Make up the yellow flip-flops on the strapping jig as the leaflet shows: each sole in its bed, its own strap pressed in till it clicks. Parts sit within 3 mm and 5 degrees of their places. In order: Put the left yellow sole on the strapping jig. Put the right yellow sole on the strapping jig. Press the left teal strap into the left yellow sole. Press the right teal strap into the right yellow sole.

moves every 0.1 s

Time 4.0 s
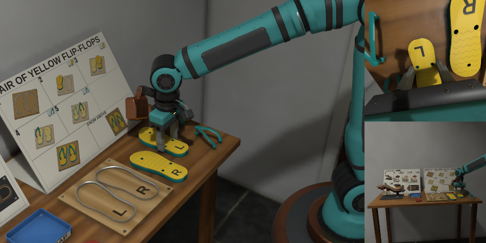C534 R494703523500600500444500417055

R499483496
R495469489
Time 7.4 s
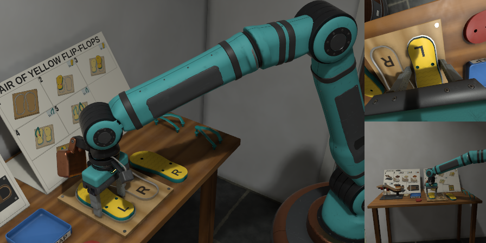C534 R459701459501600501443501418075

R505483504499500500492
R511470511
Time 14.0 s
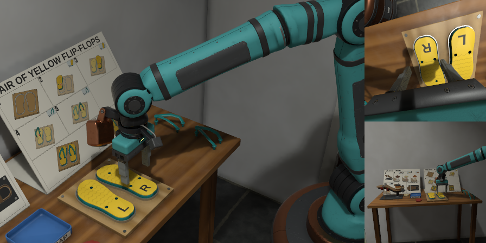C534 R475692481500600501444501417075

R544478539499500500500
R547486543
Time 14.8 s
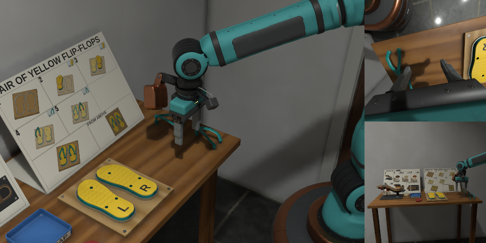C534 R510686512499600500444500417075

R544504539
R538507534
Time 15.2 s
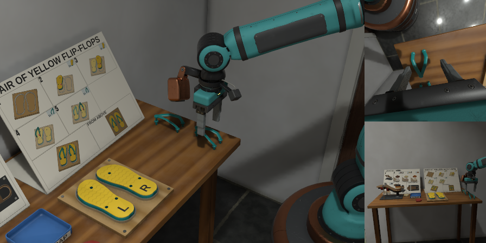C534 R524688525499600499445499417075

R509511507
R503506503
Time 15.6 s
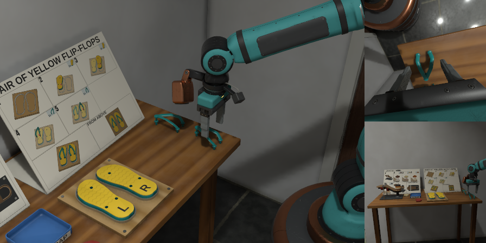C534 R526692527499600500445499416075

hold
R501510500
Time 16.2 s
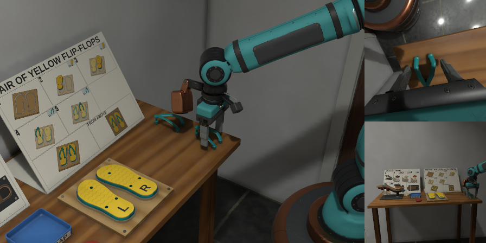C534 R526700527500600500445500416075

hold
hold
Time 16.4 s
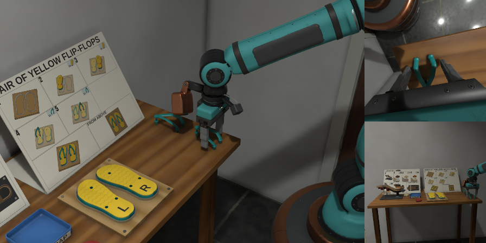C534 R526701527500600500445500416075

R501498500500500500460
hold
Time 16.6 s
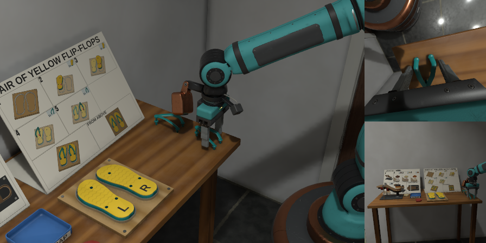C534 R526701527500600500445500416066

R501499500
hold
hold
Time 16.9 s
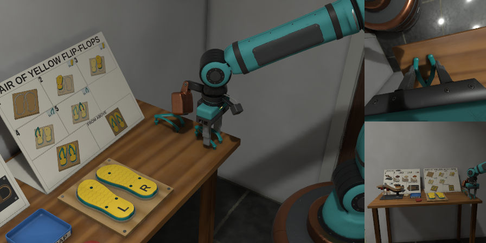C534 R526701527500600500445500416048

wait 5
R498483497
R494468493
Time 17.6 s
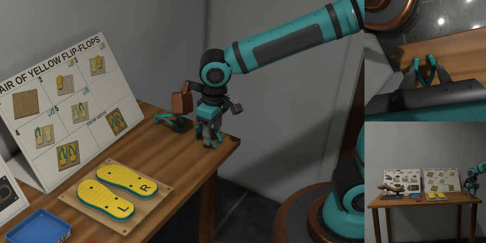C534 R526700526501600500445500416048

R482460482
R470465471
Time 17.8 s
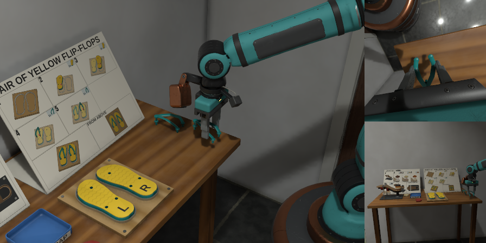C534 R525694525500600500445500417048

R459476461
R455484457500501500500
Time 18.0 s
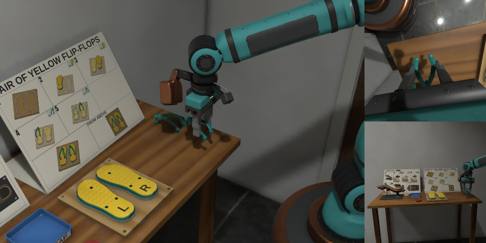C534 R516687517500600501445501416048

R455492455
R454496454499501501500
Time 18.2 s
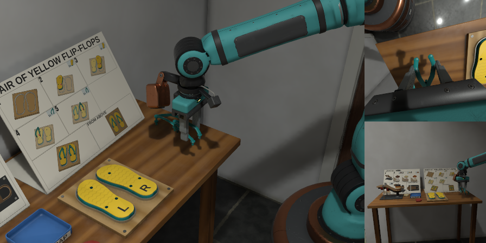C534 R510685511501600501444501417048

R454499454
R453499455499501501500
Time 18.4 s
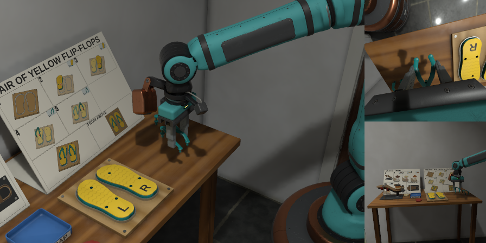C534 R499685501500600501444501417048

R453499455
R454499455
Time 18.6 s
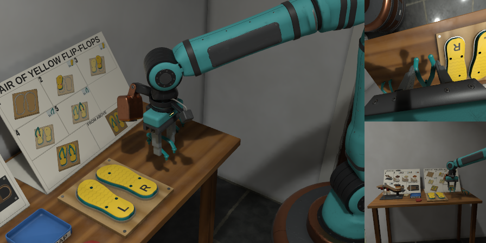C534 R490684492500600501444501417048

R454500455499501500500
R454500456
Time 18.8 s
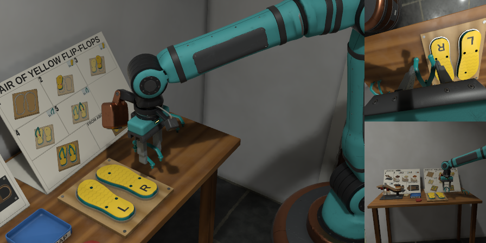C534 R481684484500600500443501418048

R454502456
R455503456
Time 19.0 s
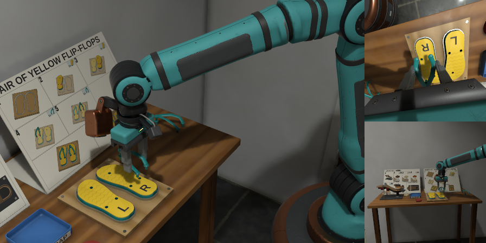C534 R475685478501600500443501418048

R459505460500501501500
R465507466
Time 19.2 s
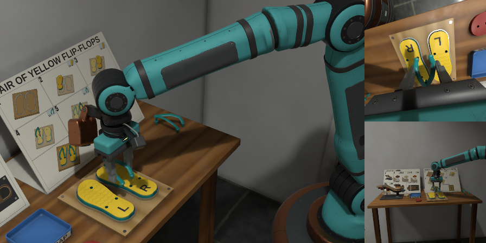C534 R464686468501600500443501418048

R475510476
R485512485
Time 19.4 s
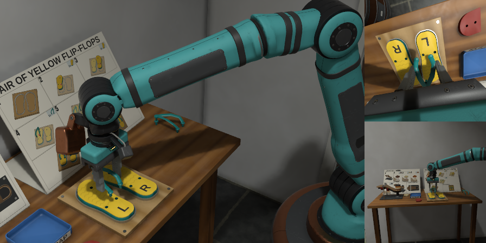C534 R458688463500600501442501418048

R494510493
hold
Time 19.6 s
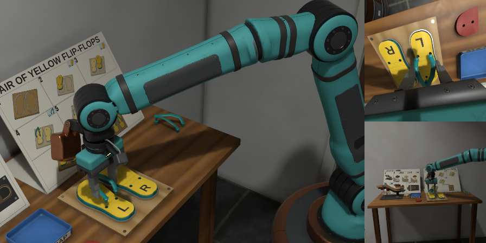C534 R457690461500600500442500418048

R501501500
hold
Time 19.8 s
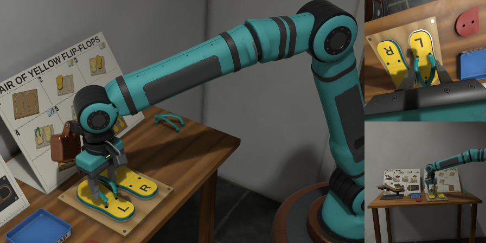C534 R457691461500600500442500418048

hold
hold
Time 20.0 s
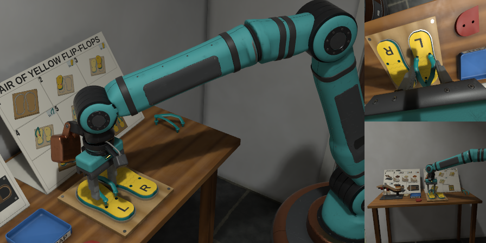C534 R457691461500600500442500418048

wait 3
R501497501
hold
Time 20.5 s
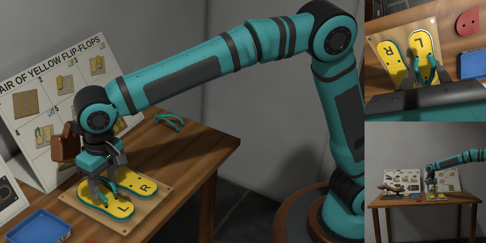C534 R457691461500600500442500418048

hold
hold
R501502500
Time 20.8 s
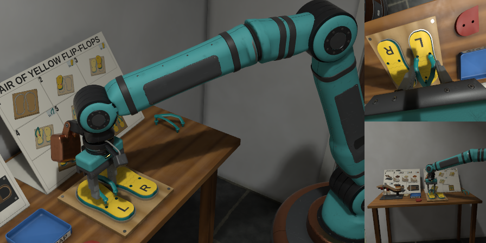C534 R457691461500600500442500418048

R502506501499501499500
R502510501
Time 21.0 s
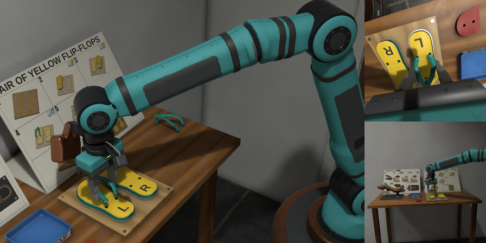C534 R457692461500600500442500419048

R501510501
R501510500
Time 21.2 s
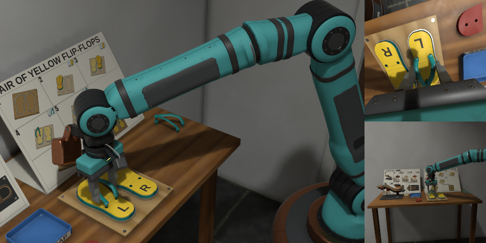C534 R457694461501600499441500419048

R501510500
R501510500
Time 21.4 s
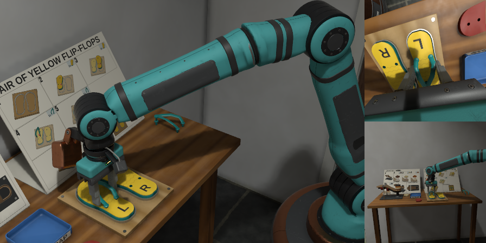C534 R457697461501600499441500419048

R501509500
R501510500
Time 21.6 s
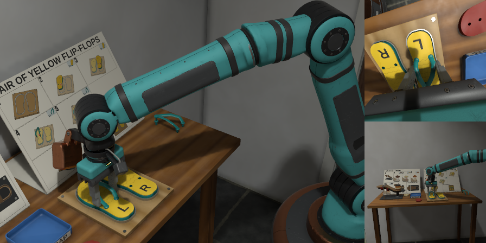C534 R457697461501600499441500419048

hold
hold
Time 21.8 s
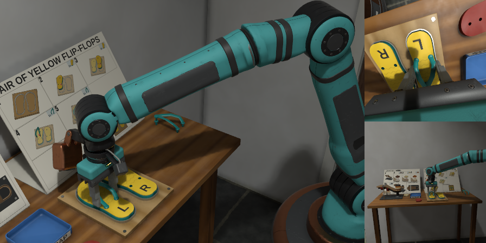C534 R457697461501600499441500419048

R501507501
hold
R501506501
R501501501
R501497501
R501496501
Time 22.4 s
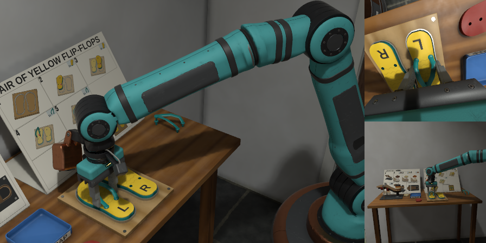C534 R457697461501600499441500419048

hold
R502496500
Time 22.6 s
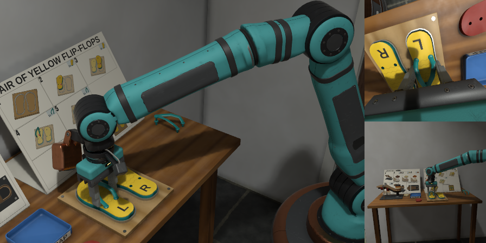C534 R457697461501600499441500419048

hold
hold
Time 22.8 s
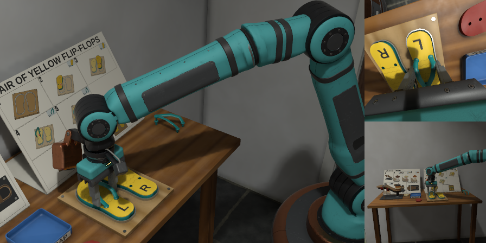C534 R457697461501600499441500419048

hold
R501500501
R501501501500500500526
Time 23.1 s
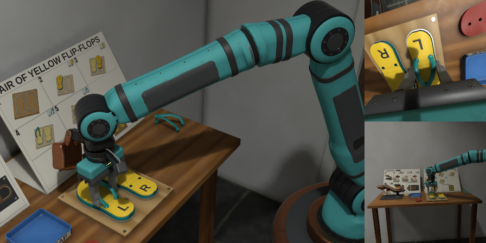C534 R457697461501600499441500419048

hold
R501500500
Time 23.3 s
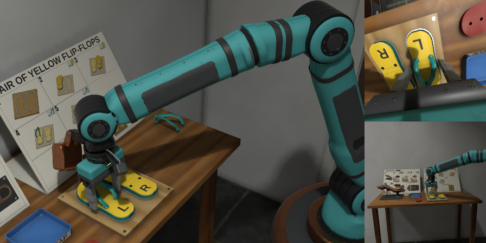C534 R457698461501600499441500419074

hold
hold
hold
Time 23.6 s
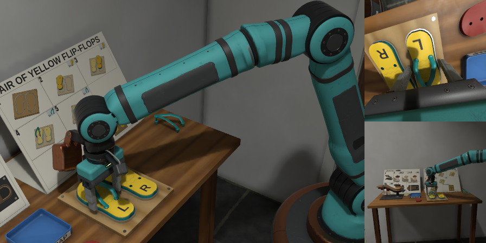C534 R457698461501600499441500419074

R504484506
R508470513500499500500
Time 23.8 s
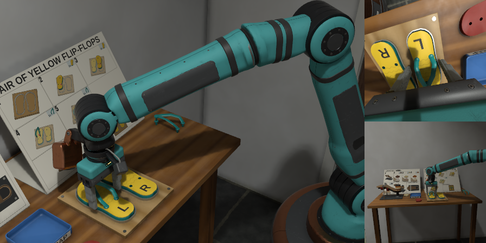C534 R457697461501600499441500419074

R515465529500498501500
R522473543500497500500
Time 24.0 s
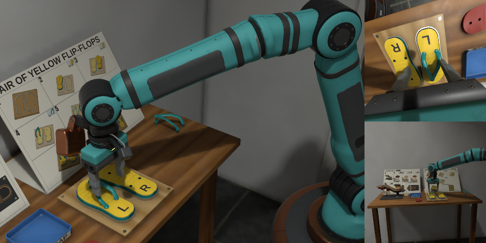C534 R460689467500600499443500418074

R526483555501497500500
R528489557501497500500
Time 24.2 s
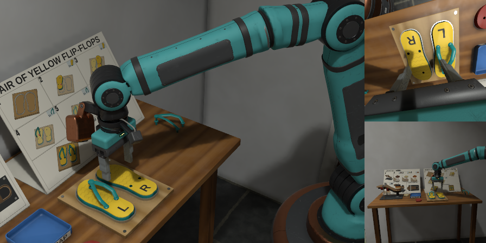C534 R464687475501600499444500417074

R529494558
R529497558500497500500
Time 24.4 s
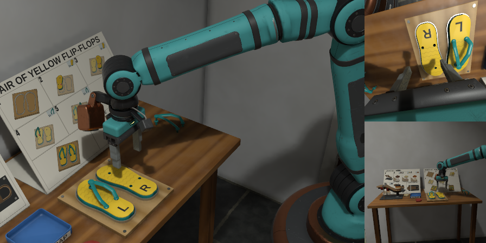C534 R470685488500600500445500416074

R529498558500497500500
R528498558501497500500
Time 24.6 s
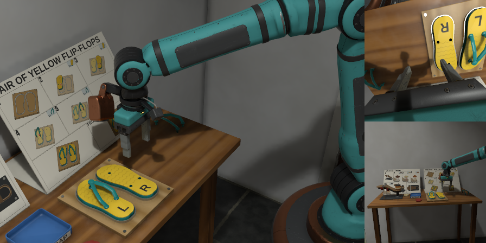C534 R475685499500600499447500415074

R529498558501497500500
R529499558501497500500
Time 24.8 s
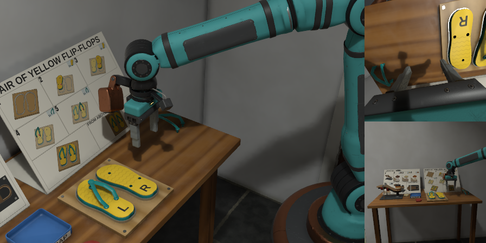C534 R480685510500600500449500414074

R529499558501497500500
R529500558501497501500
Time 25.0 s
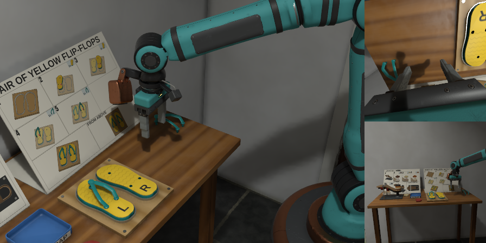C534 R486685520500600500451500413074

R529500558501497501500
R528502557500497500500
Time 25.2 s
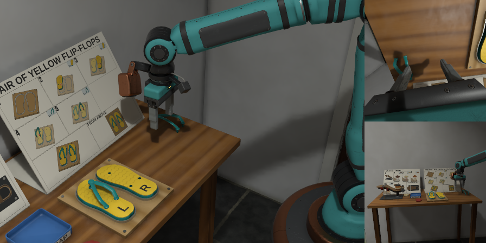C534 R491686531499600500452500412074

R525504552501497500500
R522507544
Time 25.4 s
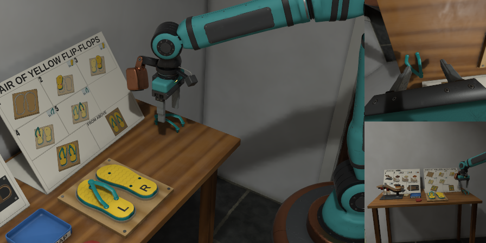C534 R495687541499600500454500411074

R516511531501498500500
R510513520
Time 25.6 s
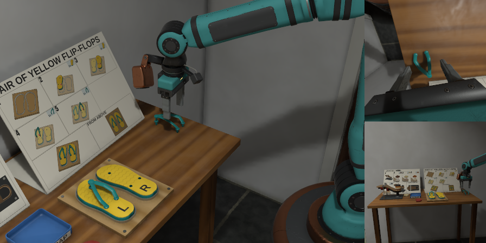C534 R498689546499600500455500411074

R504511510
hold
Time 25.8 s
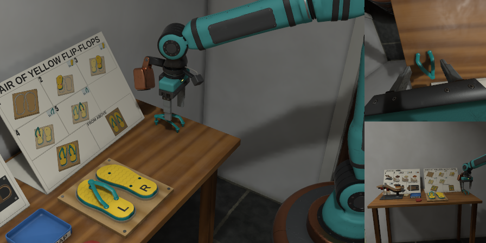C534 R499691548500600500455500411074

R501501500
R501499499
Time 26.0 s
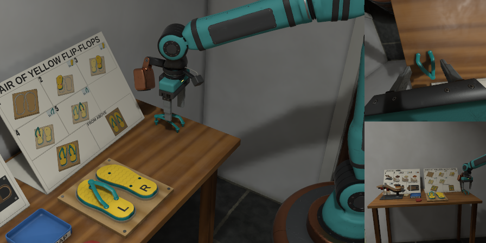C534 R499691548500600500455500411074

hold
hold
R501510500
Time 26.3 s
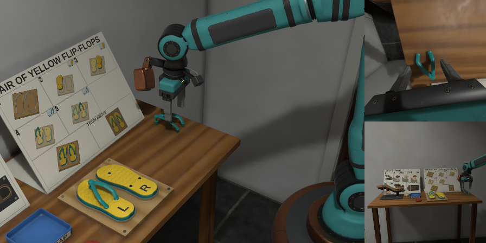C534 R499692548500600500455500411074

R501521500500501500500
R500525500
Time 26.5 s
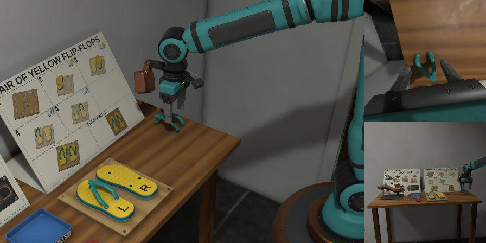C534 R499695548500600500455500411074

R501520500
R501510500
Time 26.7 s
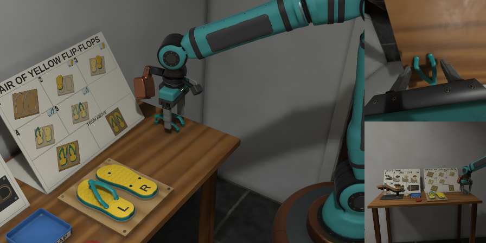C534 R498700548500600500454500411074

hold
hold
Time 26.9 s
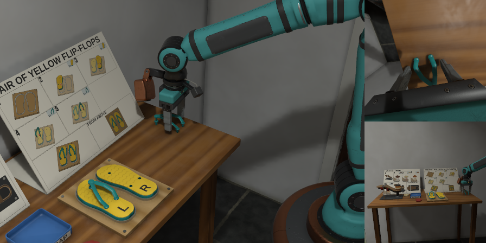C534 R499701548500600500454500411074

R501499500500500500461
hold
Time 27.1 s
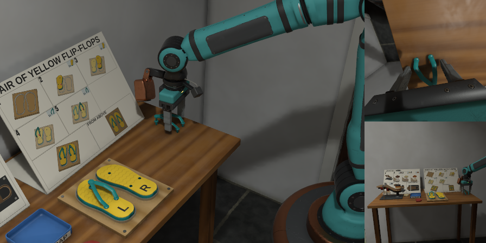C534 R499701548500600500454500411073

hold
hold
